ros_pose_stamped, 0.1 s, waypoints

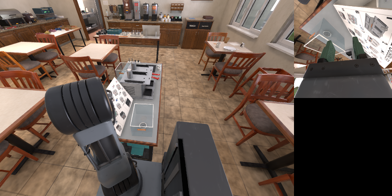R 235 -318 989, -8 -20 -98, 93 -36 0, 50. Base. Head -83 43. Camera -50 85 1530, 9 -73 -68, -99 -12 0
pose: {position: {x: 0.2355, y: -0.3178, z: 0.9895}, orientation: {x: 0.821, y: 0.560, z: -0.091, w: 0.061}}
gripper: {position: 0.0497}
base: {forward: 0.0000, left: 0.0000, turn_left: 0.000}
head: {pan: -1.451, tilt: 0.750}

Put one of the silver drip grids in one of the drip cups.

pose: {position: {x: 0.3040, y: -0.3401, z: 1.0423}, orientation: {x: 0.859, y: 0.483, z: -0.150, w: 0.082}}
base: {forward: 0.0000, left: 0.0000, turn_left: 0.001}
head: {pan: -1.447, tilt: 0.750}
